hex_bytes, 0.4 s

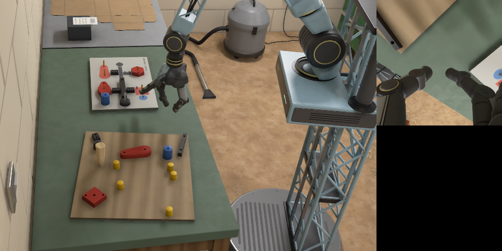R 27 1079 1530, 0 100 0, -76 -1 65, 24, tips 0 -25 176, 30 122 160, 0 22 178, -30 122 160. Base. Camera 2031, 5 61 79, 100 -9 0

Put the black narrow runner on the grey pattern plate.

9E64468D88067FF467D698008008008007F28098008008008008117F3800800800
